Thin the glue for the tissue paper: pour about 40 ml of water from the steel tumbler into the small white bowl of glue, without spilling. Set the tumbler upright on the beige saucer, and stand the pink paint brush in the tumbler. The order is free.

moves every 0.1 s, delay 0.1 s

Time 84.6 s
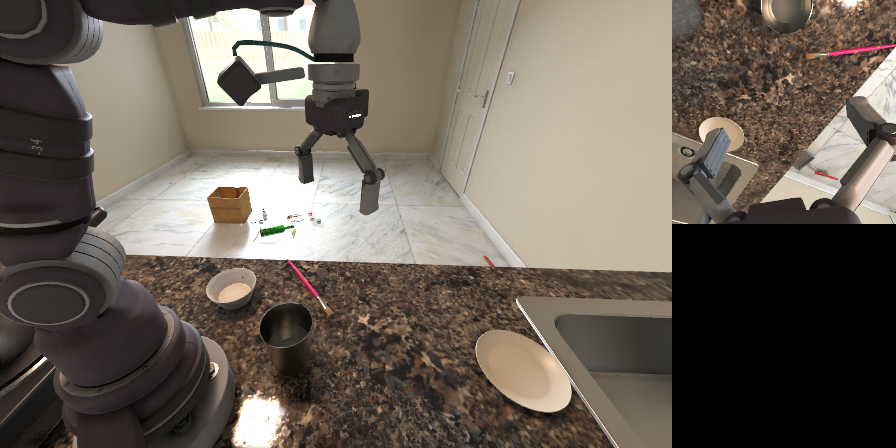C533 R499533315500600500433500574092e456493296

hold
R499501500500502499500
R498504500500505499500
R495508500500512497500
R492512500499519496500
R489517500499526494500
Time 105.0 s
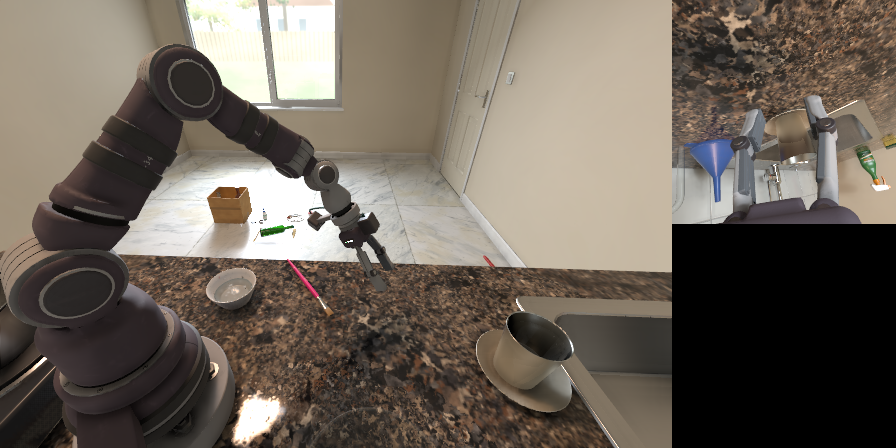C533 R517575331550585485543491590036e464505317

R440510541505522513500
R439511541506522513500
R440512540506522513500
R444511537506521512500
R451510533505518511500
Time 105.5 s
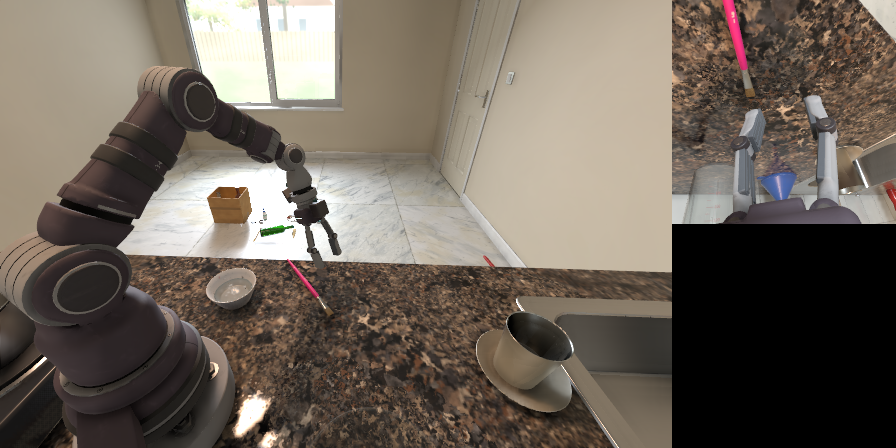C533 R493579347529593479569494572036e459510324

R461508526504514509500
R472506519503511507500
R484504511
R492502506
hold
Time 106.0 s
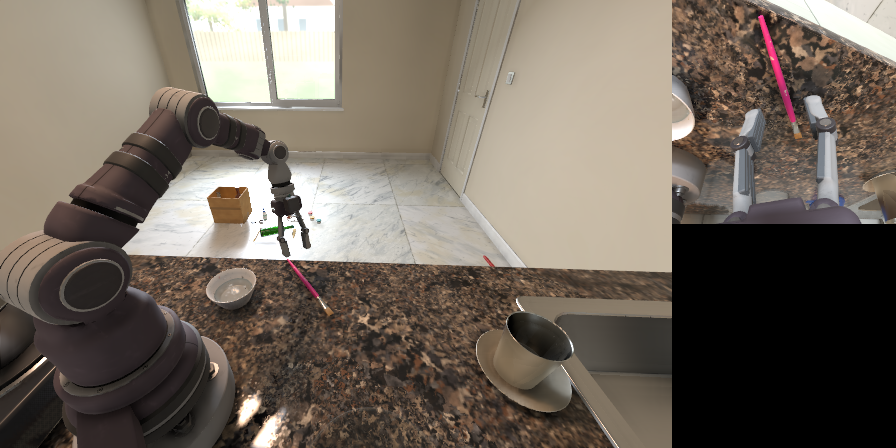C533 R478582357515597480582499558036e457515328

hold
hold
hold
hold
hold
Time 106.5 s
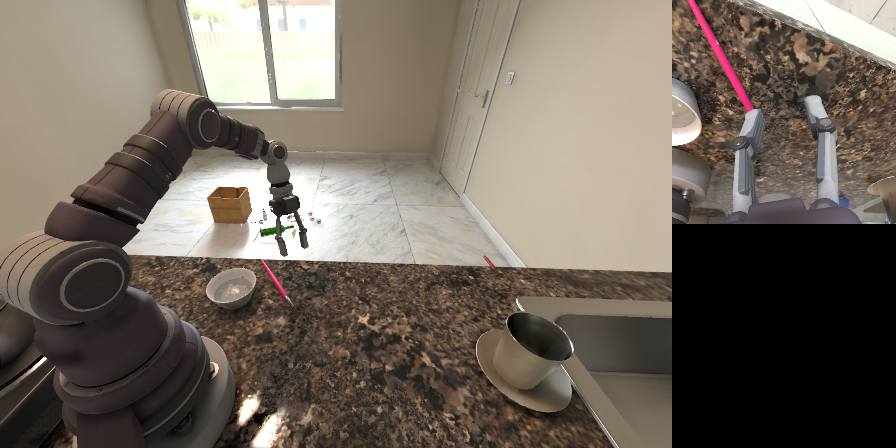C533 R477582357514597480582500557036e457515329

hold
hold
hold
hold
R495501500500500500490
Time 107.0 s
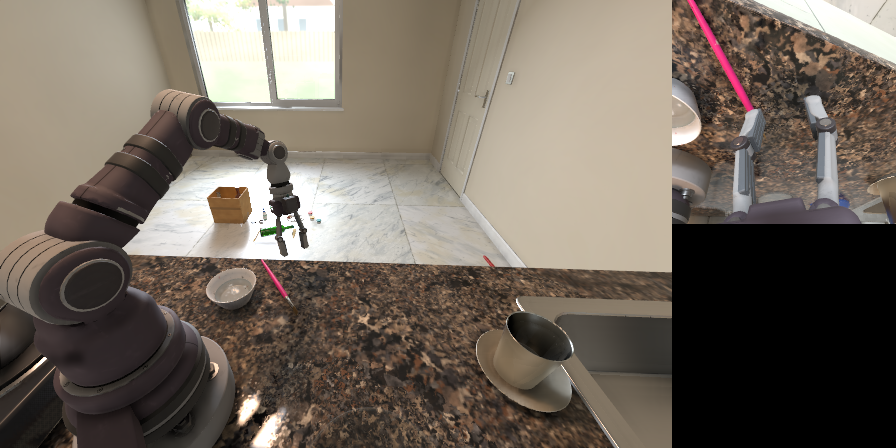C533 R477582357514597480582500557036e457515329

R488503501
R477506502
R469509503
R465514502
R466519501
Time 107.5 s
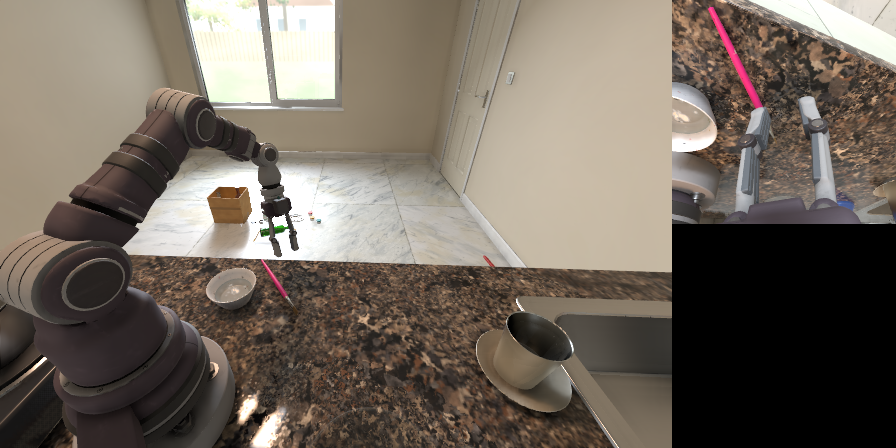C533 R472584358514597480582500557026e455515329

R474524499
R483527498
R491526497
R497522497
R500516497
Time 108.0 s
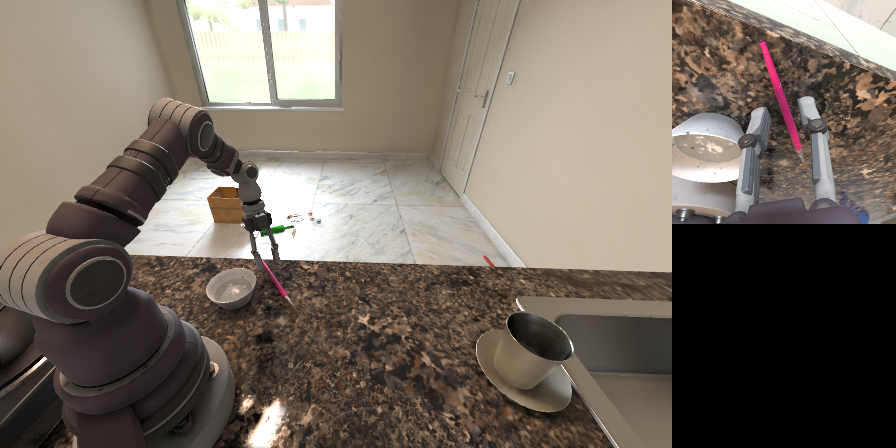C533 R462593358514597480582500557026e453519332

R501510498
hold
hold
hold
R500500500500500500474
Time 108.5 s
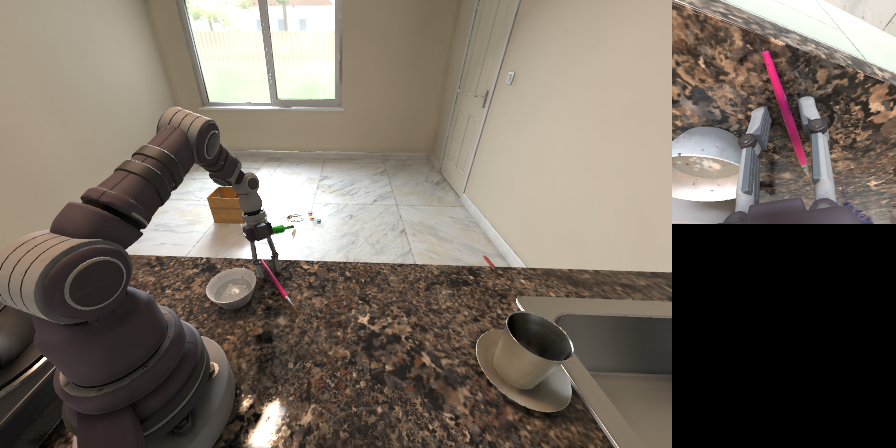C533 R462597357514597480582500557026e454521332

hold
hold
hold
hold
hold
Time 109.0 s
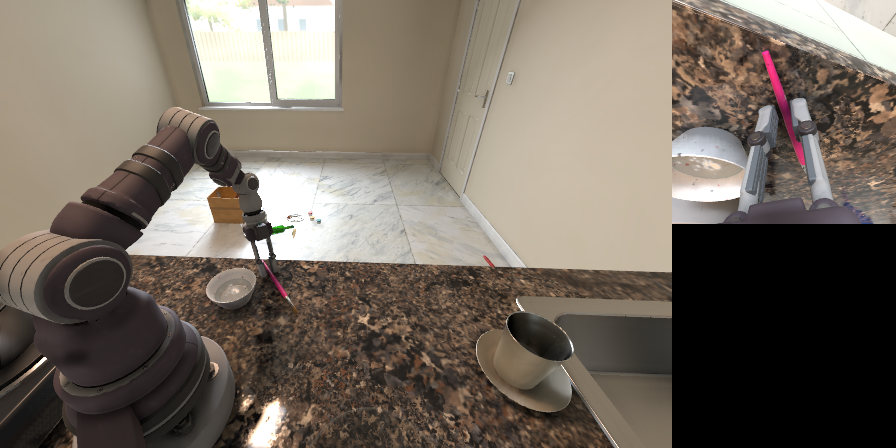C533 R462597357514597480582500557009e454521332

hold
hold
hold
hold
R501495500
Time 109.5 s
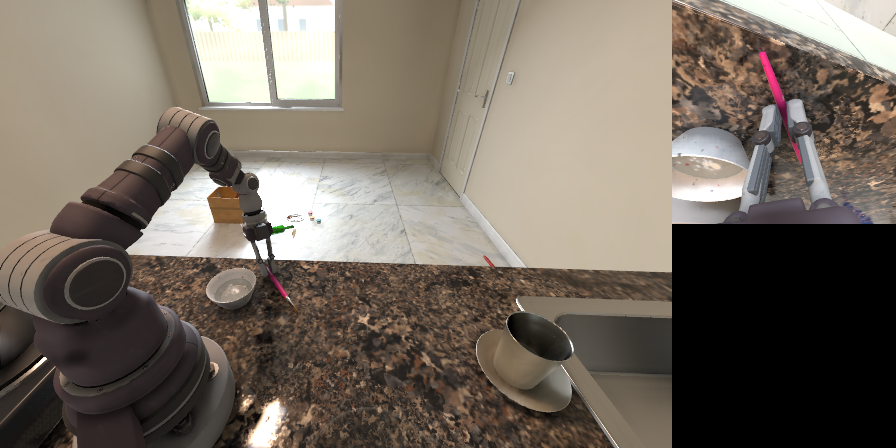C533 R462597357514597480582500557007e454521332

R502489500501501500500
R505479499503503498500
R508471498506505496500
R513461496510509493500
R518454493515512491500
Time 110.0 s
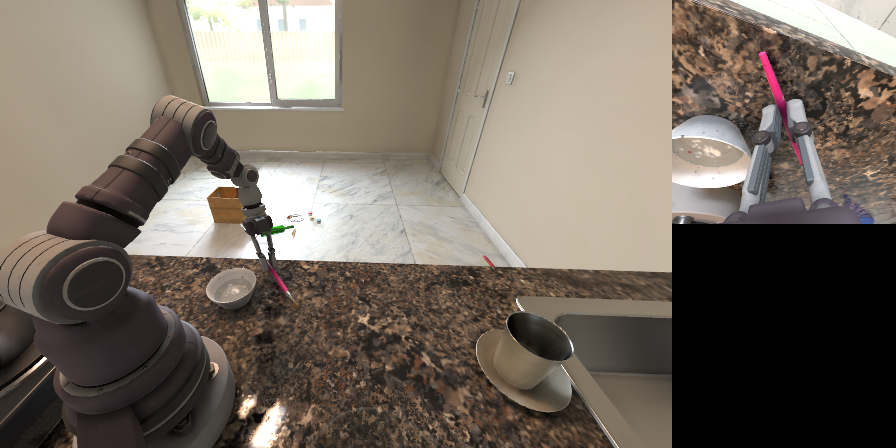C533 R463592357515597483584497555007e454516330

R526450490520516488500
R533450487523518486500
R540452485526521484500
R545454482527522483500
R550457480527522483500
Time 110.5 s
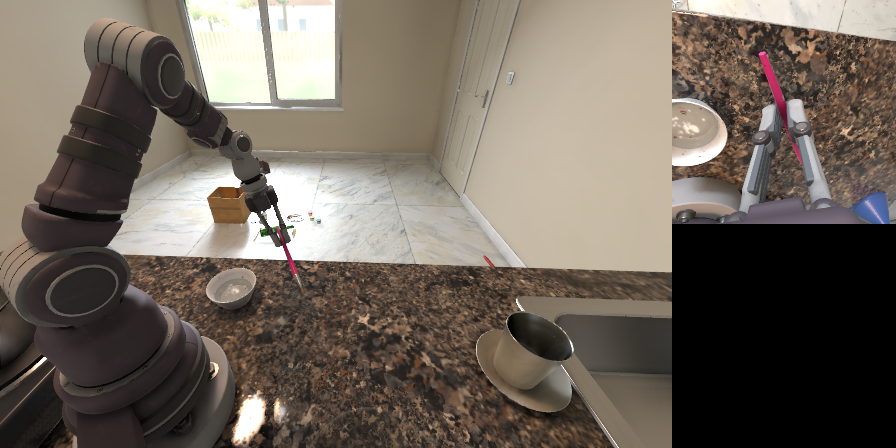C533 R474573353529596505590471531007e456500314

R553461478526521484500
R556465477525520485500
R559468476524519485500
R561471475524519485500
R562474474523519485500
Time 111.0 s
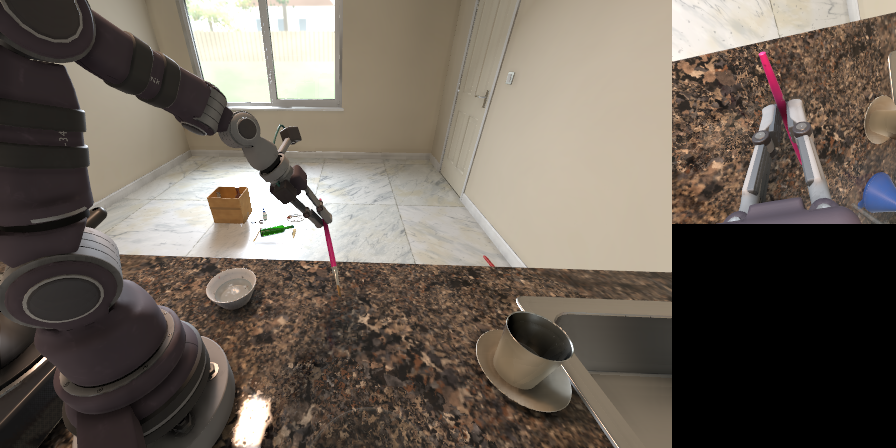C533 R495557345553581526585448490007e451493299

R563477473522518486500
R564480473522517487500
R565483472521517487500
R565485473521516487500
R566488472520516487500
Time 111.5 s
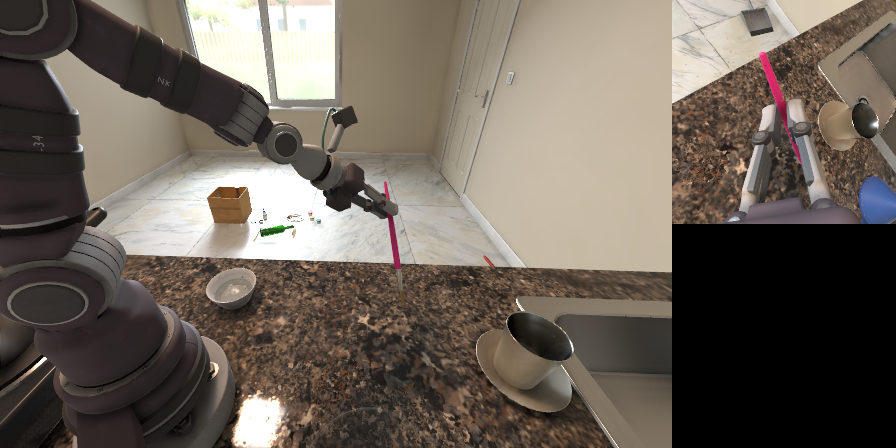C533 R521548334573560532567443453007e454493296

R566490472519516487500
R565493472518515488500
R562495474516513490500
R555498477513511492500
R547499480510508494500
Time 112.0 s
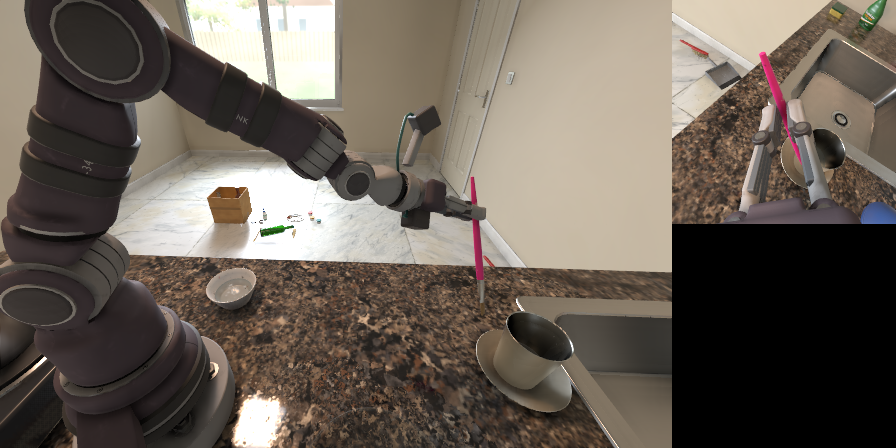C533 R547544324588538528545450426007e469499296

R535500486507506495500
R525501490
R514501495502502498500
R507501498
hold
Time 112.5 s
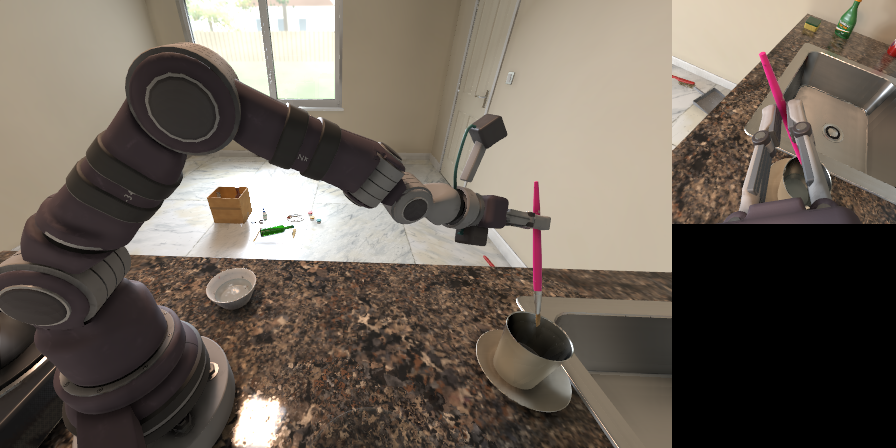C533 R561543318592530524536455418007e477506295

R501501500
hold
hold
R500504499
R501509498501500500500
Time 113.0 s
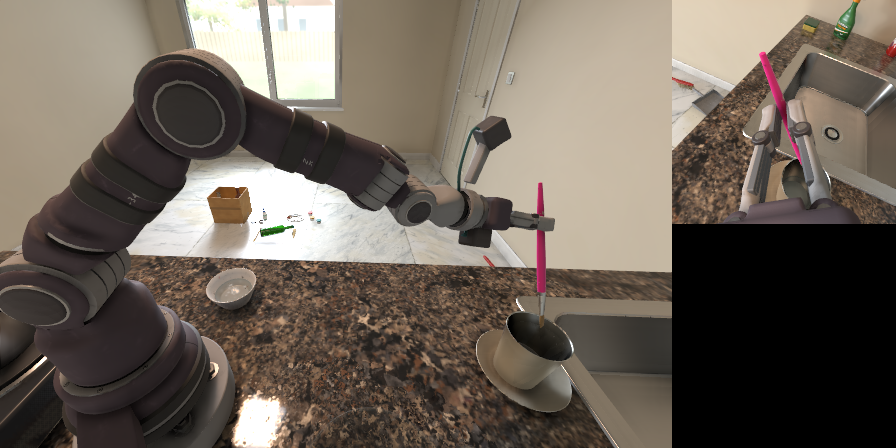C533 R562543317593529524535455418007e478506295

R502517496501499499500
R502525495
R503534493502499498500
R503539491502499498500
R503540491502499498500
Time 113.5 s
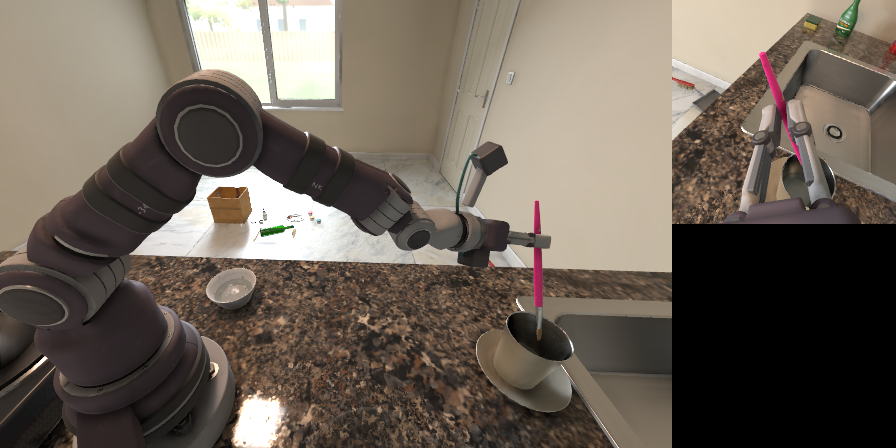C533 R562551316593528525535455418007e481510294

R503538491
R502532492501499499500
R501525494
R501517496
R501511498500500500538
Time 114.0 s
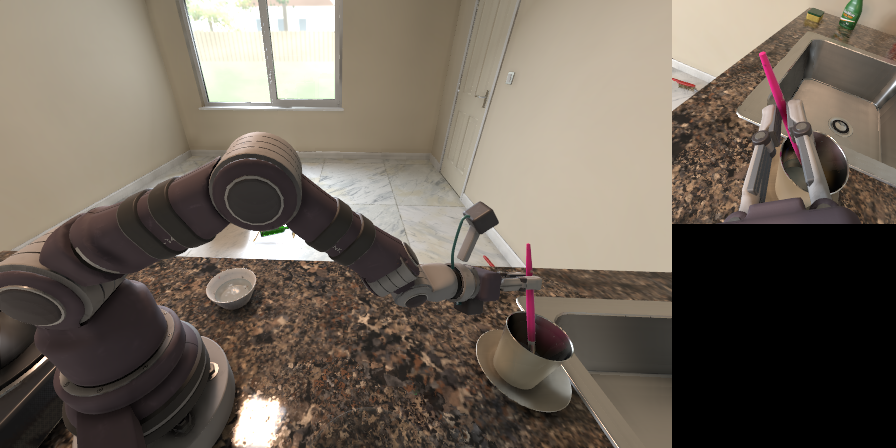C533 R564565313593525527536456417007e487520292

hold
hold
hold
hold
hold
